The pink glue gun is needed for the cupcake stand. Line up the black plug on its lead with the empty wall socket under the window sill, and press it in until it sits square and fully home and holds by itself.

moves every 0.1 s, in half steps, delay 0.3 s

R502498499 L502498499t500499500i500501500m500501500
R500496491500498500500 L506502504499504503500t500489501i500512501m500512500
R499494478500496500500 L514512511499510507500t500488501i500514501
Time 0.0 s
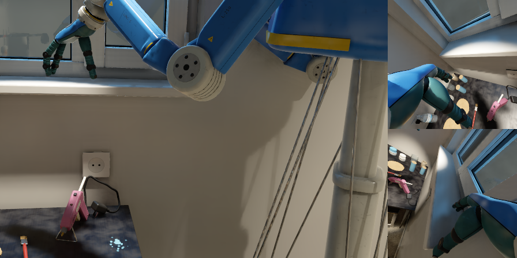C514 R506552635500600500405500530096t515488623i521606624m504606625e603540641 L427546560500600500595500470096t515512623i521394624m504394625e504534501

R497492464500494500500 L524524518498516514500t500486501i500513500m500512500
R494492452500492500500 L531534525496522520500t500487500i500512500m500512500
R492490444500490500500e475520459 L536538530496526524500t500488500i500512500m500512500
R491490442500490500500e473528422 L537540533494528525500t500489500i500505500m500512500
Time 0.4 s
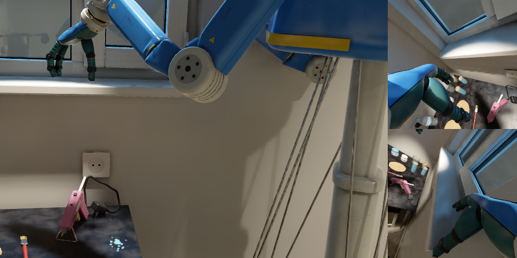C514 R506552632500600500404500529096t515488623i521606624m504606625e602540641 L428548562497600499594502466080t515501624i521407625m504405625e505535501

R493490442500490500500e475524417 L537540532496530524500t500496500i500505500m500505500
R492490440500490500500e478514446 L537540532496530524500t500497500m500504500
R491490442501490502500e477508473 L536540530495528522500t500498500i500504500
R490490445501490502500e472504495 L537540533495528522500t501486498i500509499m500506499
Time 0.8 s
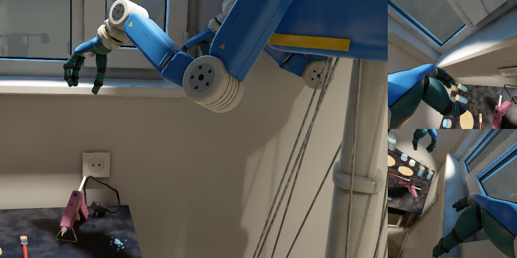C514 R504550622500600500403500522096t515488623i521606624m504606625e598544633 L434556568481598497585515449053t515487625i521419625m504419625e513538496

R494492452500492500500e471504504 L537542533495528522500t500495500i500504500m500502500
R496494462499494498500e474500514 L537542533496528524500t500502500i500498500m500499500
R497496475500496500500e481498515 L536540534497528523500
Re490498511 L536540534496528524500
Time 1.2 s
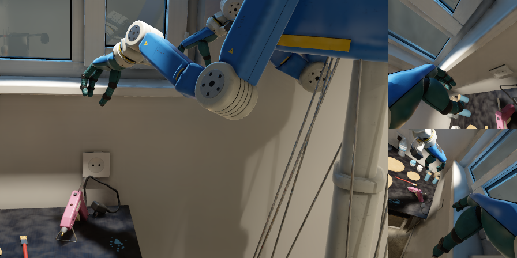C514 R502549610500600500401500516096t515488623i521606624m504606625e593546625 L440564574465594499570525433039t516479624i521426625m504424625e519540492

L536542530495528522500
L536540530495528522500
L532536527497524521500
L529530524497520517500
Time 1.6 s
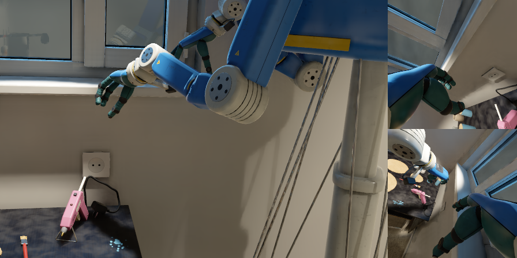C514 R501548606500600501401500513096t515488623i521606624m504606625e589546628 L446573582451587504551533420047t515484624i521422625m504422625e524541489

L518518516498514510500
hold
L503500501501502502500
hold
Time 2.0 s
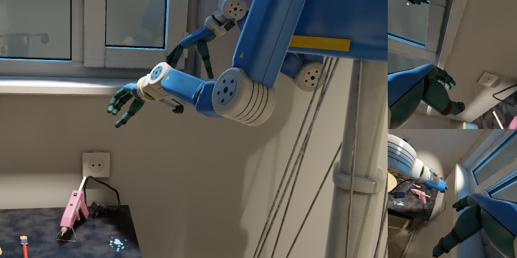C514 R501548606500600500401500513096t515488623i521606624m504606625e589546628 L452580587441580510533536413047t515484624i521422625m504421625e527542488

hold
hold
L502496499
R504494498 L502494499
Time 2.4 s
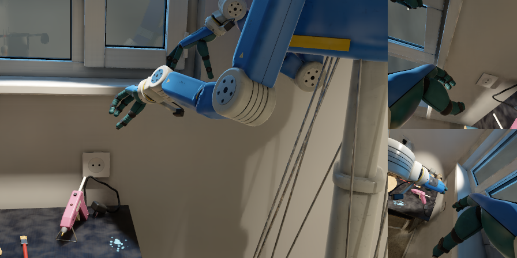C514 R501548606500600500401500513096t515488623i521606624m504606625e590546628 L452580588440579511531536412047t515484624i521422625m504421625e527542488

L504494498
R504496498
hold
L502496499
hold
L502498499
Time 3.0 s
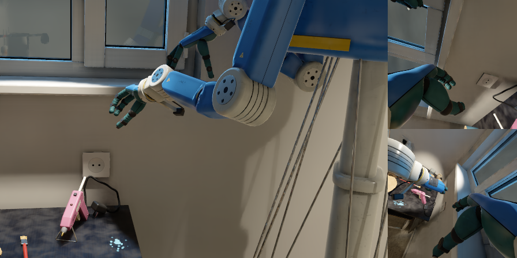C514 R501548606500600500401500513096t515488623i521606624m504606625e589546628 L452580588440579511531536412047t515484624i521422625m504421625e528542488

R502502499 L502504499
R502512499e498516501 L502512499e498514501
R504524498e498528501 L502524499e497528499
R503534501e496542502 L502534499e497540499
R502542499e500544500 L502542499e498544501
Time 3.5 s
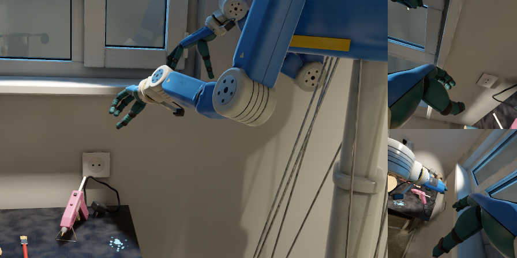C514 R501549606500600500401500513096t515488623i521606624m504606625e590546628 L452580587440579511531536412047t515484624i521422625m504421625e528542488

R502552499e504546500 L502550499e502548504
R502554499e507546501 L503554501e502548504
R502548499e503546501 L503548501e502546504
R502542499e500544500 L502542499e498544501
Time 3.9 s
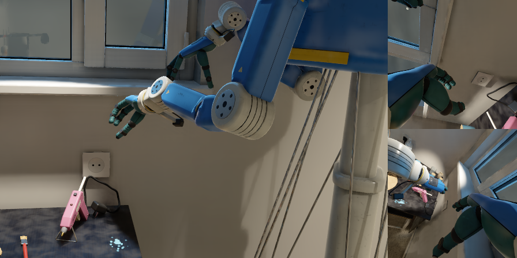C514 R501557606500600500401500513096t515488623i521606624m504606625e590553628 L452588587440579511531536412047t515484624i521422625m504421625e527549488

R502542499e500544500 L502540499e500544500
R502542499e500544500 L502542499e500544500
R502540499e500544500 L502542499e498544501
R502538499e497544499 L502538499e497542499
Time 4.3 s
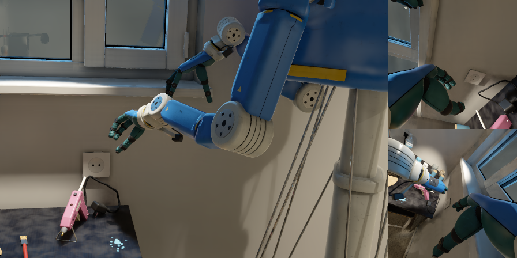C514 R501567606500600500401500513096t515488623i521606624m504606625e591562628 L452599587440579511531536412047t515484624i521422625m504421625e528559488

R502542499e500544500 L502540499e498544501
R502542499e498544501 L502540499e500544500
R504542500e500544500 L502542499e501544502
R504542498e500546500 L502544499e500546500
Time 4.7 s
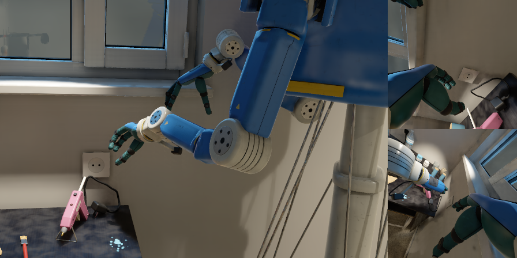C514 R501576606500600500401500513096t515488623i521606624m504606625e591571628 L452607588440579511531536412047t515484624i521422625m504421625e528567488

R502544499e500546500 L502544499e500546500
R502540499e496544500 L502540499e497544499
R502542499e498546501 L502542499e498544501
R502540499e497546499 L502540499e498546501
